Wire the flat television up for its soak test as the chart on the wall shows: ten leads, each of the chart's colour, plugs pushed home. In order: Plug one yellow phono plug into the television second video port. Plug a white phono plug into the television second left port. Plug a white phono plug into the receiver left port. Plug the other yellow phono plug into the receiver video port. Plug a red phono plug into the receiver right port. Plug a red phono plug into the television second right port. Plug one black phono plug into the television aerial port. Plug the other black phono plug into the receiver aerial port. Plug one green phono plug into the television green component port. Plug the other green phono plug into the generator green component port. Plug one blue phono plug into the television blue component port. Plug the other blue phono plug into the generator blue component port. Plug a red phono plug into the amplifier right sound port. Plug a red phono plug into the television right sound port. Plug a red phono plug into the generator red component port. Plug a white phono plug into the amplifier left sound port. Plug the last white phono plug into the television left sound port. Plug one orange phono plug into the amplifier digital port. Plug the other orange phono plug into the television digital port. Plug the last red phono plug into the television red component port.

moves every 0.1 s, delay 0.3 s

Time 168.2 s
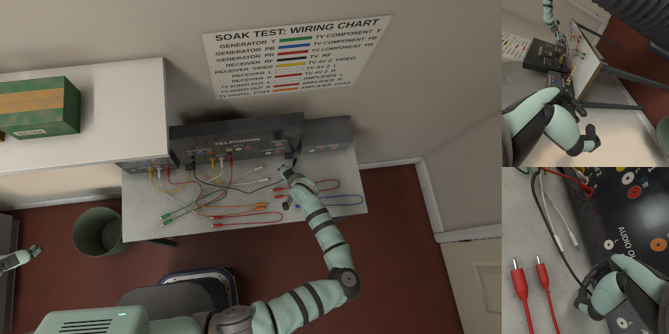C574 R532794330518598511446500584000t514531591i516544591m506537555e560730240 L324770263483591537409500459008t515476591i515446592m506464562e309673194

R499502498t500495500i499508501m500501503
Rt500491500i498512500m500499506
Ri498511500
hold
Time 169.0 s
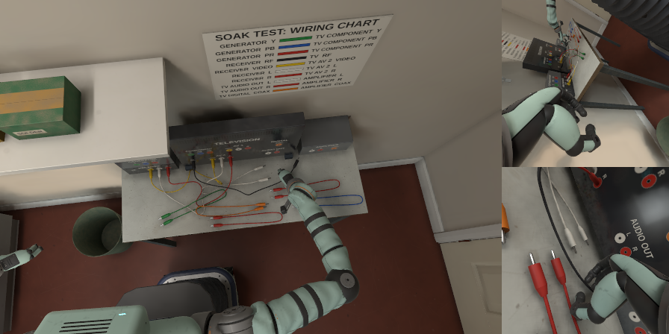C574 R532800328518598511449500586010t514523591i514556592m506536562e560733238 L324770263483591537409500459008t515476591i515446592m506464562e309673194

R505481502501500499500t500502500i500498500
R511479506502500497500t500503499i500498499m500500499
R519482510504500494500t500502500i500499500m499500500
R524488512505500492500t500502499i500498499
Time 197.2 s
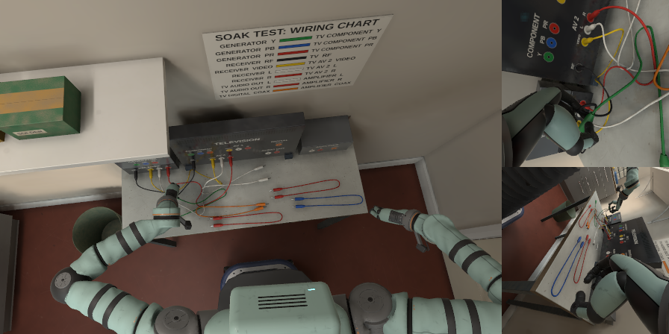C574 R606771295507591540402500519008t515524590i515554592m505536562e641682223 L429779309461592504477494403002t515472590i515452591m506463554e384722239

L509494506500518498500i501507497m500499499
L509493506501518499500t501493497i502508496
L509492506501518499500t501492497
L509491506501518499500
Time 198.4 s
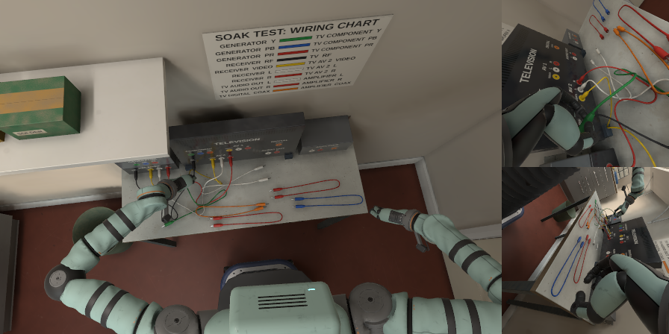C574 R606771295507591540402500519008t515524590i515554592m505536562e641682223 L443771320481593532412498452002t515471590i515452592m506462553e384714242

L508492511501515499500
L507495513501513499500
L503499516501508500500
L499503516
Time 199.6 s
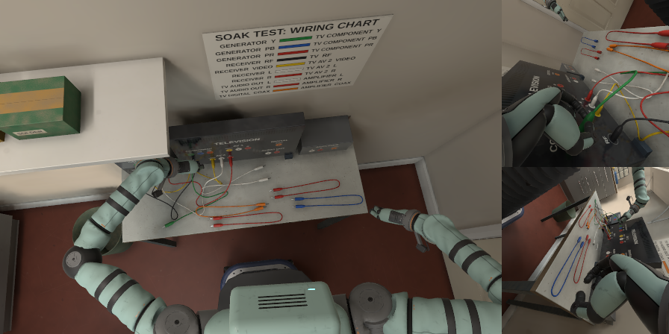C574 R606771295507591540402500519008t515524590i515554592m505536562e641682223 L449766332496593537401500490002t515471590i516452592m506462553e391719254

L499500505
L499499505
L499498504
L499498504
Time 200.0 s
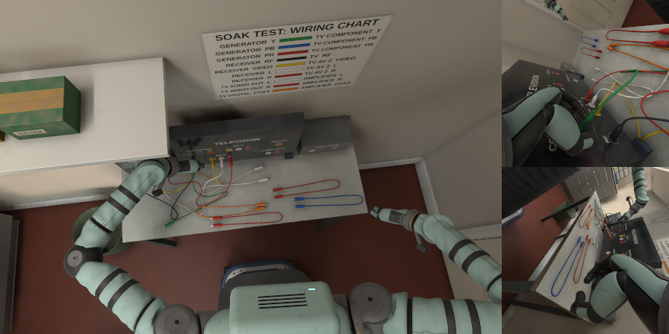C574 R606771295507591540402500519008t515524590i515554592m505536562e641682223 L449767333496593537401500490002t515472590i516452592m506463553e391719255

L499498504
Lt500495498i500505497
Lt500496499i500504498
Lt500495498i501505497
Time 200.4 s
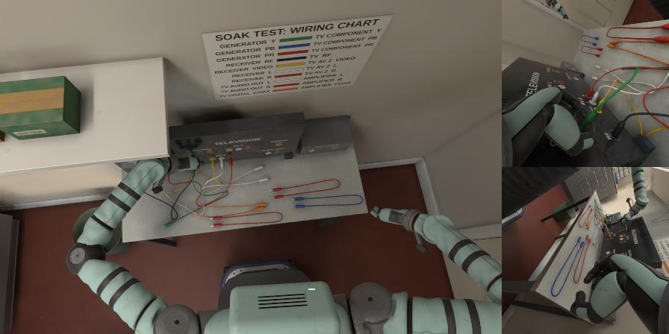C574 R606771295507591540402500519008t515524590i515554592m505536562e641682223 L449767336496593537401500490002t515472590i516452592m506463553e392720256

hold
Lt500494497i501506496m500499499
Lt501489495i502510494m500499500
L499496500t501487493i503512492
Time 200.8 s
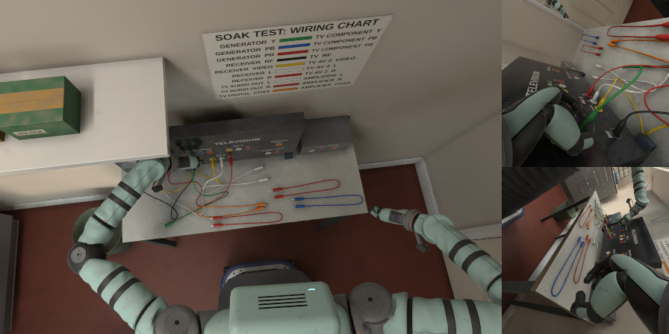C574 R606771295507591540402500519008t515524590i515554592m505536562e641682223 L449767336496593537401500490002t515472591i515452592m506463553e393720257

L499495501t501484491i503515490
L499496502501501500500t501486493i503513492m500500499
L498497502t501484491i503515490
L498498502501501500500t501482490i503516489
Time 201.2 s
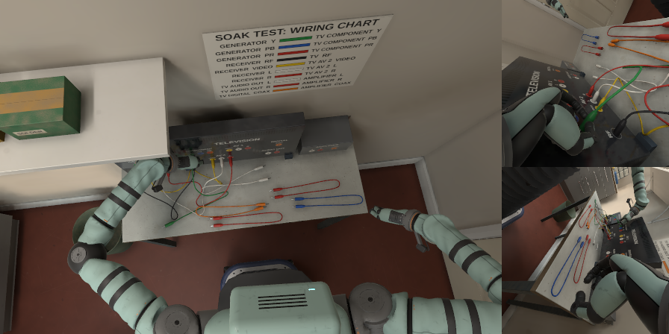C574 R606771295507591540402500519008t515524590i515554592m505536562e641682223 L449766336496593537401500490002t516472590i515452592m506462553e393720257

L498498503t501481488i504518487
L498498503501501500500t502479486i504520484
L499498504
L498499505501501500500
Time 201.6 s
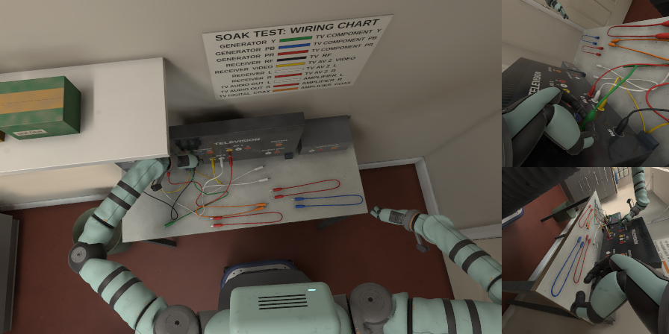C574 R606771295507591540402500519008t515524590i515554592m505536562e641682223 L449766337497592538400500491001t516471590i516452592m506462552e393720257

L497499506501501500500
L497499507501501500500
L497499507501501500500
L496499508501501500500
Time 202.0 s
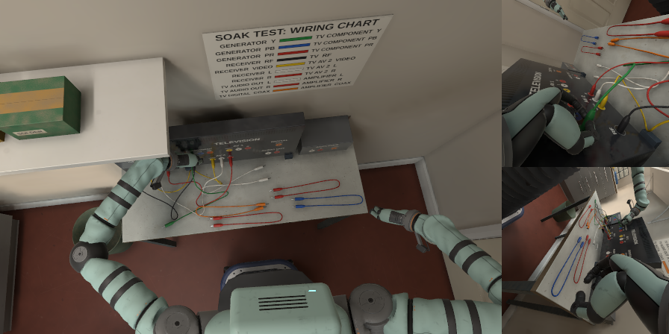C574 R606771295507591540402500519008t515524590i515554592m505536562e641682223 L449766338497592539400500493001t517471590i516452592m506462552e393721258

L496499507
hold
hold
L497499501t499489494i502511493
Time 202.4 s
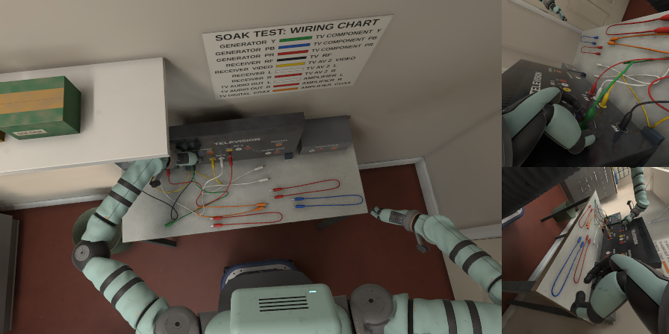C574 R607771295507591540402500519008t515524590i515554592m505536562e641682223 L448766340498592540400500495001t519470590i516452592m506462552e395722259

L497499499t500501500i500501500
L498499499i500499500
L498498499t501502500i501499500
L499491496t500503500i500498500
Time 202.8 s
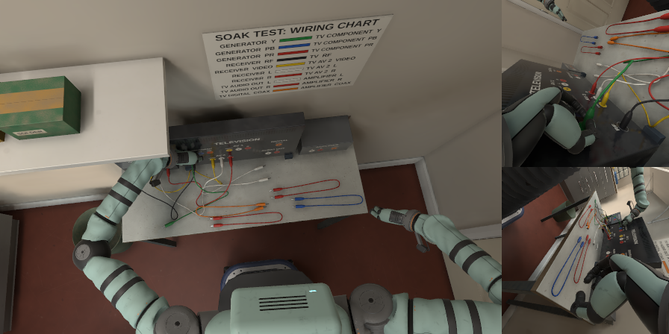C574 R607771295507591540402500519008t515524590i515554592m505536562e641682223 L448766340498591540400500495001t518470590i515451592m506462552e394722259

L500483492t500501500i500501500
L500482483500496500500t499503500i499496499m500500501
L500485477500492500500t498503501m500501505
L497491479500489500500t497503501m500502506e489484484
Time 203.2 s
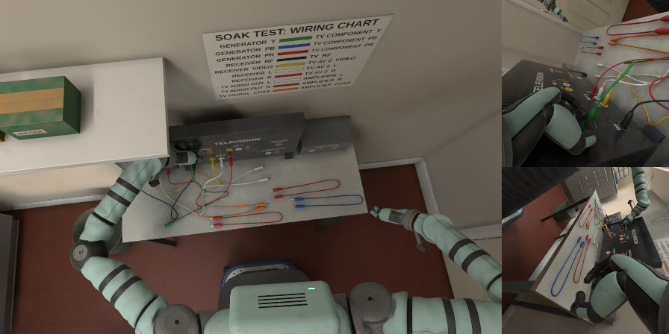C574 R606771296507591540402500519008t515524590i515554592m505536562e641682223 L448763339498591540400500495004t519472590i516449592m506462552e394721258

L495496484500485500500t497501500i500499500m500502506
L495499487500483499500m500500505
L495501488500483499500t498500500m500500504
L494503487499483500500
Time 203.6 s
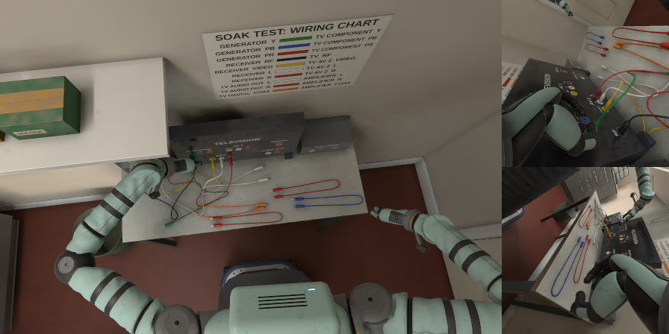C574 R606771295507591540402500519008t515524590i515554592m505536562e641682223 L447758331491591540402499481008t517475591i515446591m506464557e389714251

L494504486500483500500
L493506486500482500500
L493508485500482500500
L492510484500482500500
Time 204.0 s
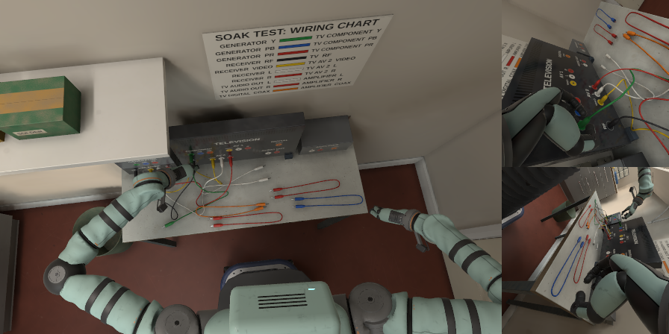C574 R606771295507591540402500519008t515524590i515554592m505536562e641682223 L444760326482591536411500455008t515475590i515446591m506464562e386710245

L492511484500483500500
L492512485500483500500
L492511485500482500500
L493509485500482500500
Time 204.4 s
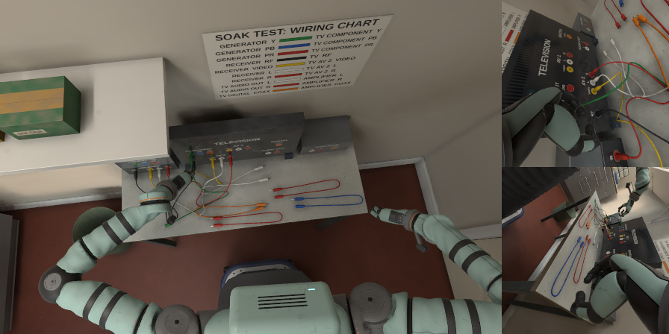C574 R606771295507591540402500519008t515524590i515554592m505536562e641682223 L441764319472591530426500433008t515475591i515446591m506464562e384709241

L493508485500482500500
L492506486499482500500
L492504488500482500500
L492503488500483500500
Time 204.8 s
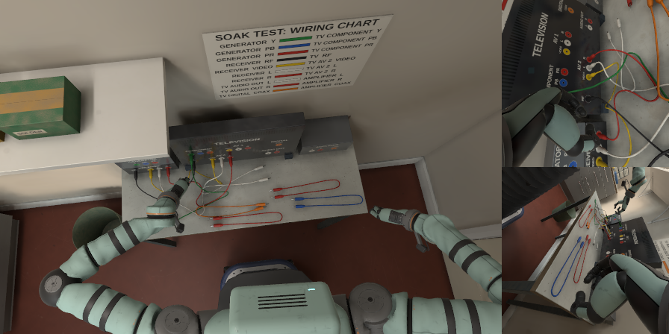C574 R606771295507591540402500519008t515524590i515554592m505536562e641682223 L437769313466591522447500415008t515475591i515446591m506464562e383712239

L492501488500483500500
L492501489500482500500
L492501489500482500500
L492503488499482501500
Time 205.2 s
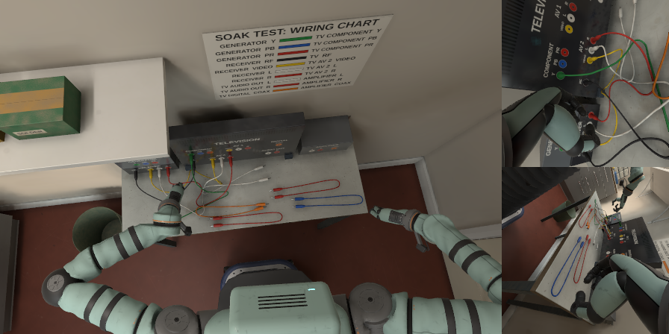C574 R606771295507591540402500519008t515524590i515554592m505536562e641682223 L433771307461592512472500404008t515475591i515446591m506464562e383714239

L493506487499482501500e504505509
L494509486500483500500
L494512485500483500500
L494517484500482500500
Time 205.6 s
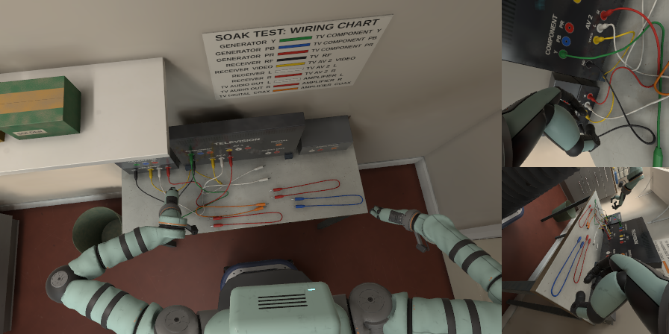C574 R606771295507591540402500519008t515524590i515554592m505536562e641682223 L430773302460591500499500400008t515475591i515446591m506464562e384717241

L493520483500482501500
L494522482500483501500
L495522483500485500500
L496518485500488500500
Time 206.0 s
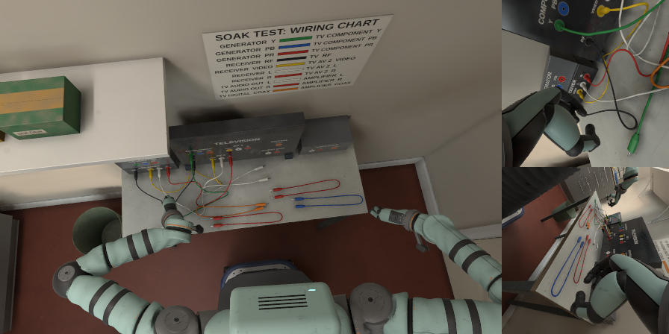C574 R606771295507591540402500519008t515524590i515554592m505536562e641682223 L427780295461592490526500403008t515475591i515446591m506464562e385721243

L498513489500491500500
L499506494500495500500
hold
L500499499
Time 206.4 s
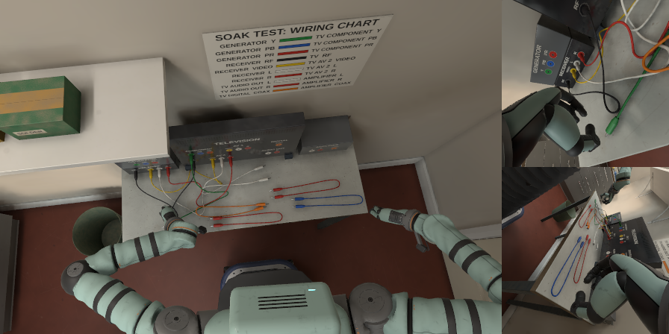C574 R606771295507591540402500519008t515524590i515554592m505536562e641682223 L425790288464591481547500412008t515475591i515446591m506464562e387728244

hold
L499500499
L499507499499502500500
L499515499499504500500
L499518499500504500500
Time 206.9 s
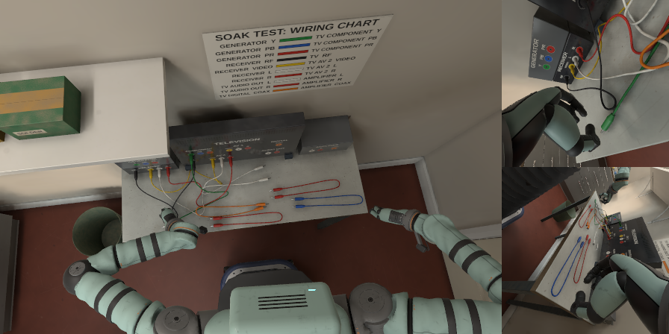C574 R606771295507591540402500519008t515524590i515554592m505536562e641682223 L425790287464591481548500412008t515475591i515446591m506464562e387729244

L499518499500503500500
L499516498
L499513498
L500507499
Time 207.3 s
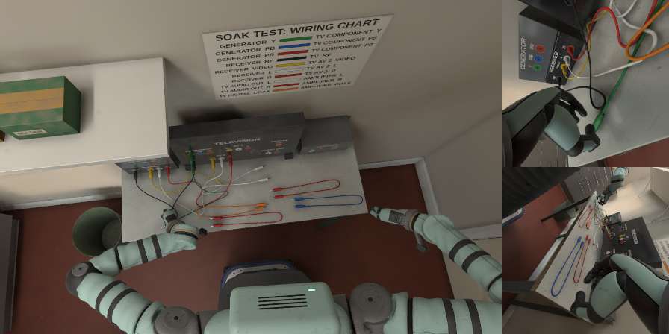C574 R606771295507591540402500519008t515524590i515554592m505536562e641682223 L424797287463591481544499410008t515475591i515446591m506464562e387732243

hold
Lt500496500i500504501
L500501499
hold
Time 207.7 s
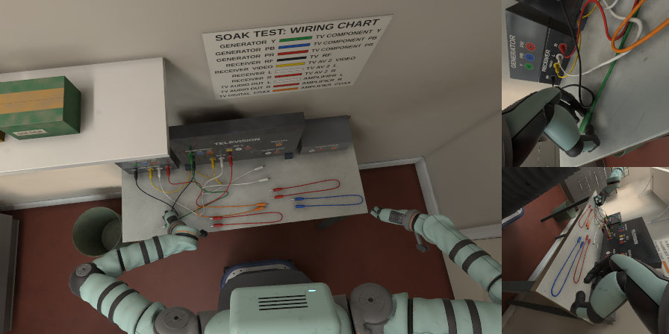C574 R606771295507591540402500519008t515524590i515554592m505536562e641682223 L424802287463591482543500410008t514475590i515446591m506464562e388735242

Li501504501
Lt501498500i501504501
Lt501501500
Lt501500499i500502499
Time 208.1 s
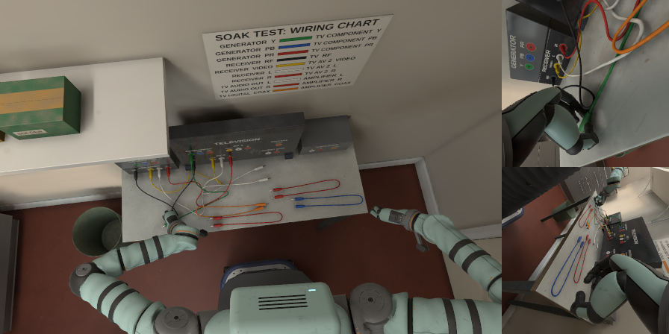C574 R606771295507591540402500519008t515524590i515554592m505536562e641682223 L424802288463591482543500410003t514472590i515448591m506464562e388735242

Lt501497498i501505498m500500498
Lt501493496i501507496m500500497
hold
L500496498t501493497i501507498m500500497
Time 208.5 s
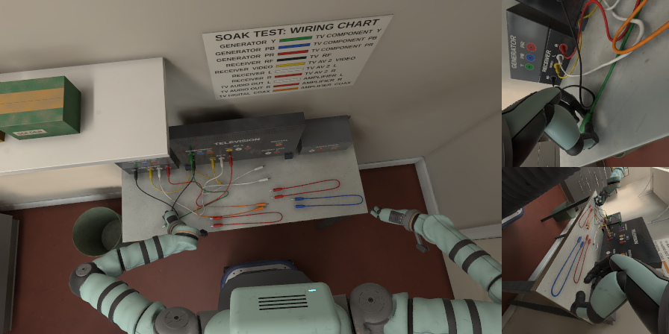C574 R606771295507591540402500519008t515524590i515554592m505536562e641682223 L424802287463591482543500410003t515472590i515450591m506464562e388735242

L500488498m500500497
L499481500t500495498i501505498e497488503
L500480500t500497499i500503499m500500497e497487503
L500485499t500498499i500502499e498491502
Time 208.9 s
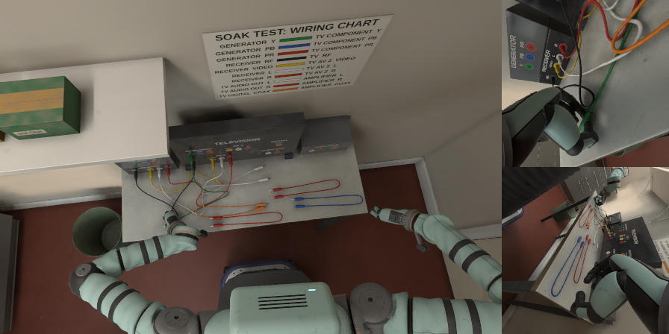C574 R606771295507591540402500519008t515524590i515554592m505536562e641682223 L424801287463591482543499410001t515471589i516451591m506464558e388735242

hold
L500498499m500499499
Lt500496499i500503498
hold
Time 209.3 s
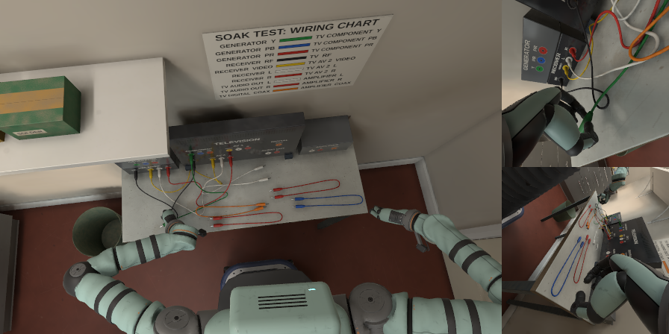C574 R606771295507591540402500519008t515524590i515554592m505536562e641682223 L424794287463591482543499410002t515472590i515451591m506464555e386730243

hold
L495496501500504500500i501504499
L489494503501509500500t501496499m500499499
L484493503501512500500i501505498
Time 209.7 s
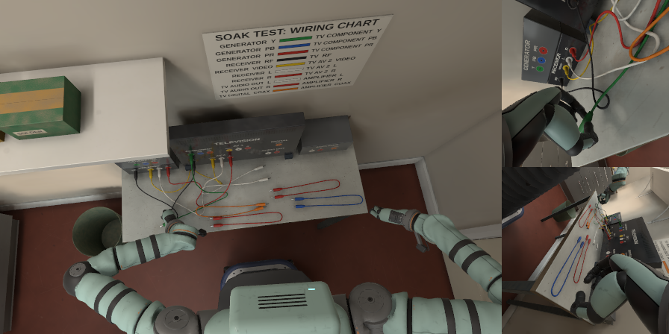C574 R606771295507591540402500519008t515524590i515554592m505536562e641682223 L424794287463591482543499410002t514471590i515451591m506463554e386730243

L482492504500514499500
L482491505500515499500t501495498m500500499
L482491506500516500500t501494498i501506497
L484491506500516500500t501493497i501507496
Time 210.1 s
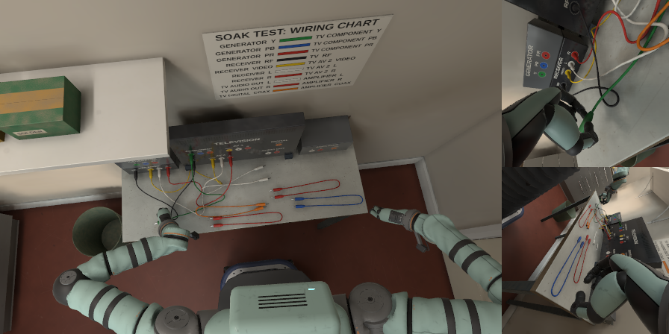C574 R606771295507591540402500519008t515524590i515554592m505536562e641682223 L419792289461591488530500405002t515471590i516451592m506462553e384725238

L485491506501515500500t501492497
L486491507501514500500t501491496i502509495
L487491507501514499500t501490495
L488491507500514499500i502510494
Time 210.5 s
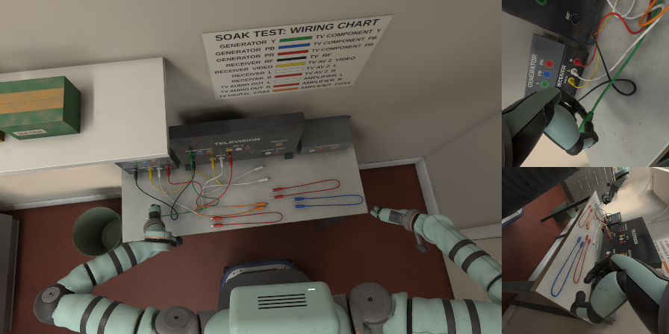C574 R606771295507591540402500519008t515524590i515554592m505536562e641682223 L412789292459591497506499400002t515471590i515452591m506462553e380714229

L488491506500514499500t501490495
L489492507501513499500
L491492507501513500500
L492492507500513500500t501493497i501507496
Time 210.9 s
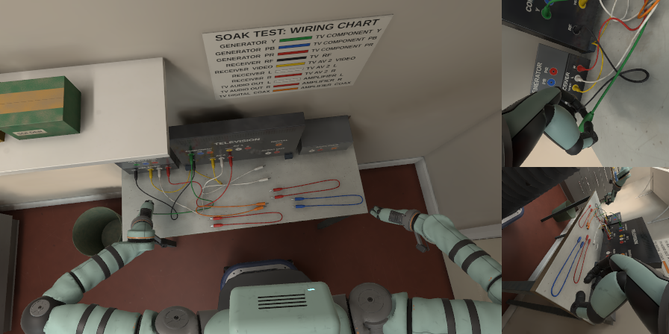C574 R606771295507591540402500519008t515524590i515554592m505536562e641682223 L406785296460591506484500401001t514471590i516452591m506462553e379706223

L492492507500512500500t501496499i501505498
L493493507500512499500t501496498i501505497
L493493507500512499500
L494493508500511500500i501505497
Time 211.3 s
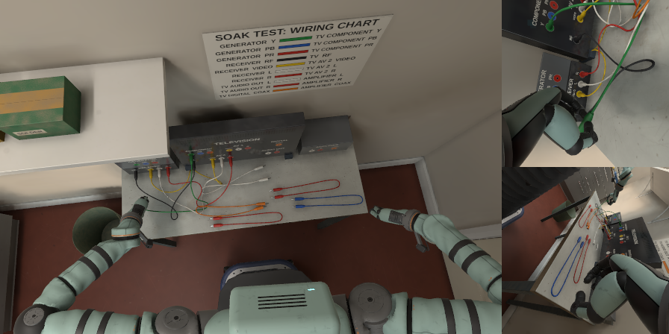C574 R606771295507591540402500519008t515524590i515554592m505536562e641682223 L402782300462591515464500407001t514471590i515452591m506462553e379701219

L495493508500511500500t500494498i501506497
L495493507500511500500t500495499i501505498
L495492507501511500500
L496493507500511500500t501495498
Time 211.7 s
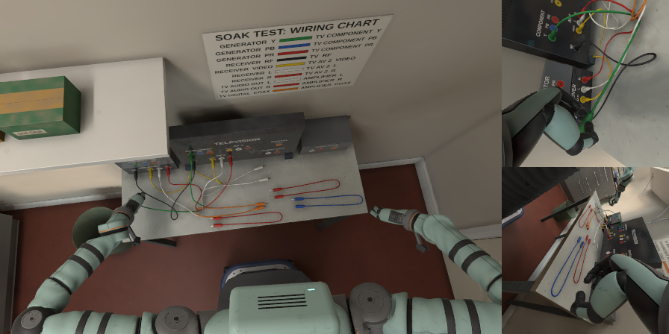C574 R606771295507591540402500519008t515524590i515554592m505536562e641682223 L400780304465592521448500414002t515471590i515452591m506462553e380698219

L496493508500511500500i501505497
L496493508500511500500
L496493508500511501500
L496493507500511500500
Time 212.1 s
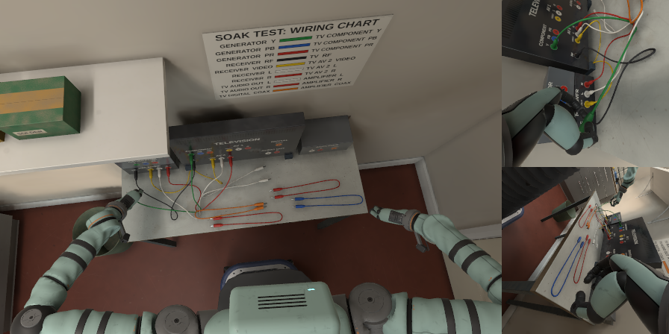C574 R606771295507591540402500519008t515524590i515554592m505536562e641682223 L398777308470592526435500424002t514471591i515451592m506462553e380697220

L496493507501511500500
L497493508501512500500
L497494508500513500500
L499494508500513500500t500495498
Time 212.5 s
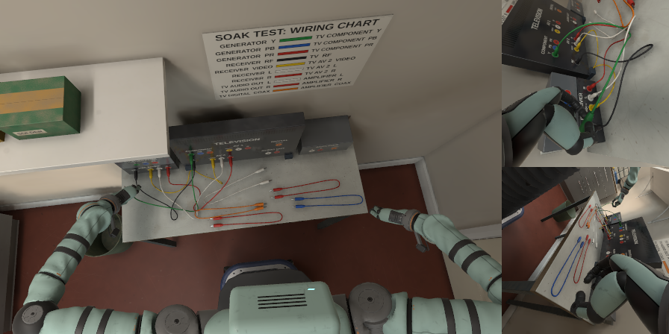C574 R606771295507591540402500519008t515524590i515554592m505536562e641682223 L396775312474591531423500436002t515471591i515452592m506462553e380698222

L501495507500513500500t500494497i501507496e501506511
L502497507499514500500t500495498i501506497e501508514
L505498507499516499500t500496498i501505497e502512515
L508501506499517499500t500495498e502513516
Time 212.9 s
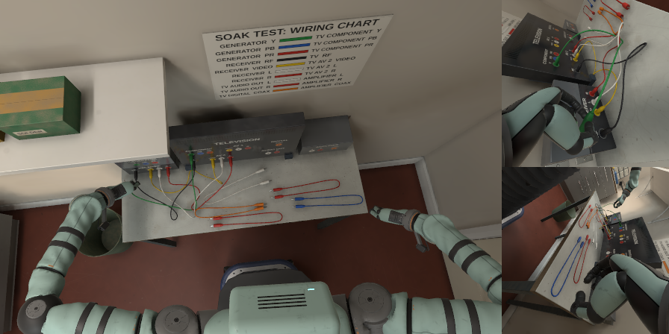C574 R606771295507591540402500519008t515524590i515554592m505536562e641682223 L395773316481591536412500452002t515471591i515451592m506462553e380701225

L510503506499516500500t500494497i501507496e503514518
L510505508499515500500t500496498i501505497e504518519
L507505511499512500500e505521520
L503506514499507500500t500494498i501506497e507522520
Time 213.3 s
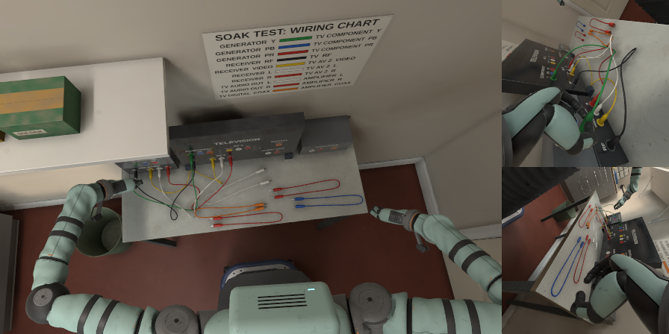C574 R606771295508591540402500519008t515524590i515554592m505536562e641682223 L398773319491592538403500476002t515471590i515452592m506462553e381705231

L500505516t500495498i501505497e507518518
L499502510t500494497i501506496e505510511
Lt501495498i501505497
hold
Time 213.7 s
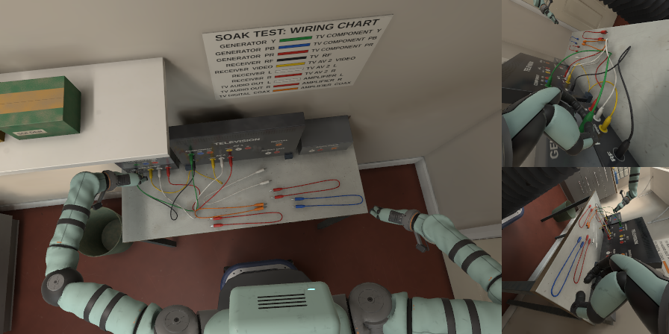C574 R606770295507591540402500519008t515524590i515554592m505536562e641682223 L401776325497593537400501491002t514471590i515452591m506462553e383714239

Lt501496498
hold
hold
L501499501
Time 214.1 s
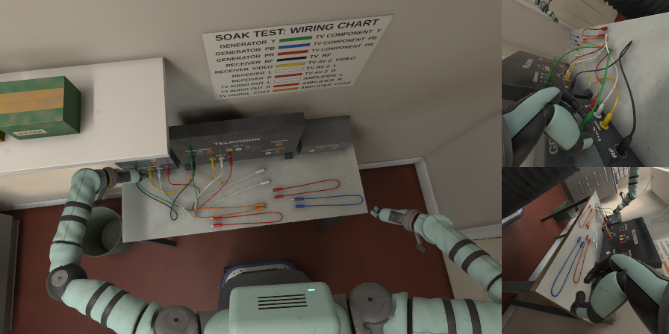C574 R606771295507591540402500519008t515524590i515554592m505536562e641682223 L400777327497593537400500490002t515471590i515451591m506462553e384716241

L501499502500500501500
L500498503e502507504
L500498504e502509505
L499499504e503508506
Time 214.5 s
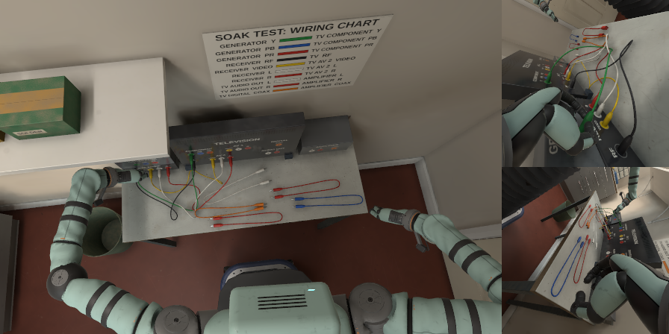C574 R606771295507591540402500519008t515524590i515554592m505536562e641682223 L401777328497593537400500490002t515471590i515452591m506462553e384716242

L499499504e503507505
hold
Lt499495498
Lt499496499
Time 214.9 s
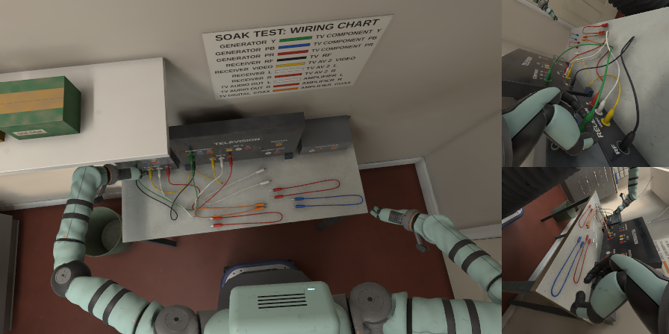C574 R606771295507591540402500519008t515524590i515554592m505536562e641682223 L400777330496593537400500490002t515471590i515452591m506462553e385719243

L500498500t499495498
Lt500493497i502508496
L499498501t501487494i503512493m500500501
L499497502t502482490i504517488
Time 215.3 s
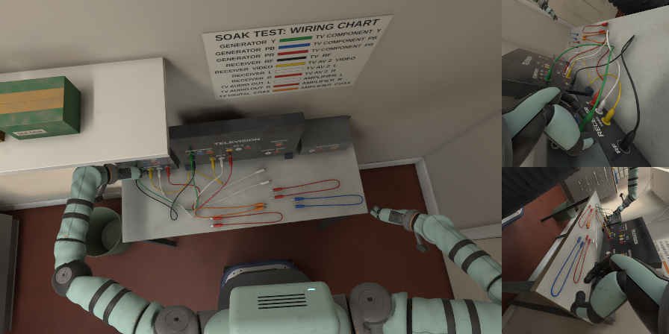C574 R606771295507591540402500519008t515524590i515554592m505536562e641682223 L400777330496593537400499490002t515471590i515452591m506462553e385720244

L499497502t502480488i504519486
L498497503501500500500t503479487i505520485
L498497503501501500500m500500499
L499498502
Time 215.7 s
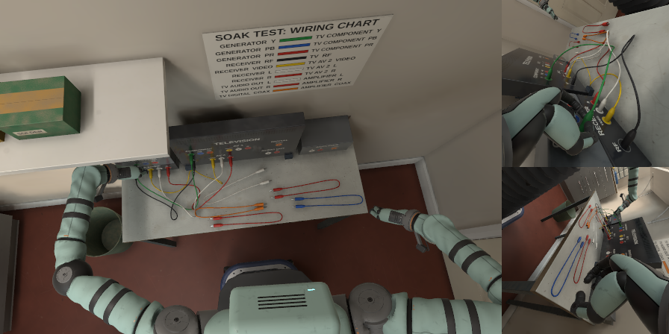C574 R606771295507591540402500519008t515524590i515554592m505536562e641682223 L400776330496593537400499490001t515471590i515452591m506462553e385720244

L499498503501501500500i505520484e503507504
L499498504e503509504
L498498504501501500500
L498498506
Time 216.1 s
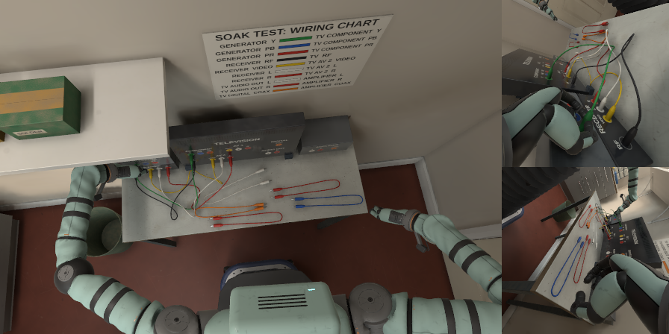C574 R606771295507591540402500519008t515524590i515554592m505536562e641682223 L400776331497592538400499492001t516470590i515451592m506462553e386721245

L498498507501501500500
L498497507t501481489
L498497507501500500500
L498497506502500500500
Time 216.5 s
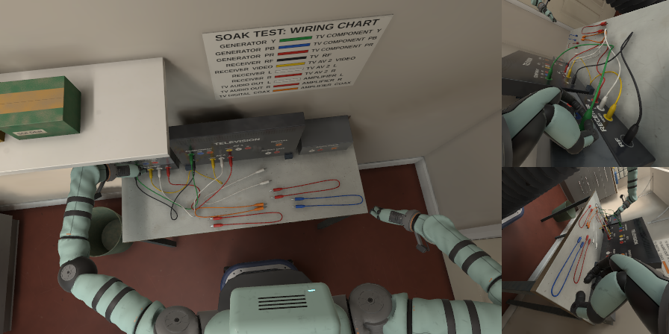C574 R606771295507591540402500519008t515524590i515554592m505536562e641682223 L399776333497592539400499494000t517469589i515451592m506462553e387723247

Lt501481487i505520485
hold
hold
L499497502t499490495i502512494
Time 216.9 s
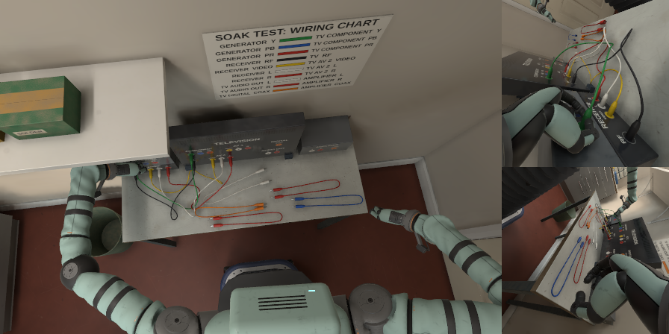C574 R606771295507591540402500519008t515524590i515554592m505536562e641682223 L399776334497591541400499495000t518468589i515451592m506462553e387724247

L499497499t499500500i500501500
Lt499501500i500499500
L500497499t499502500i499499499
L500489497t499502500i499499499
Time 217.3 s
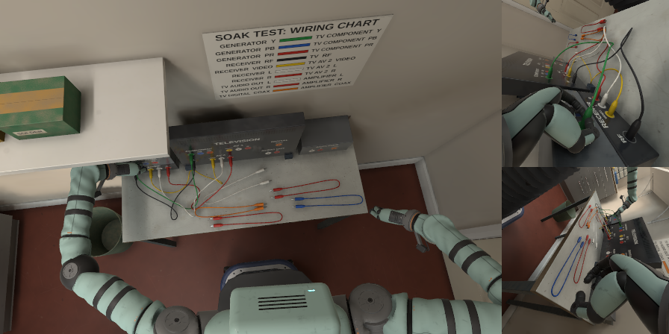C574 R606771295507591540402500519008t515524590i515554592m505536562e641682223 L399776334497591541400499495000t519469589i516451592m506462553e387724247

L501481492t499500500i500502499
L505479485500497500500t500503500i499497500
L509481480500493500500t499503501m500501504
L512485484499488499500t498504501m500502506
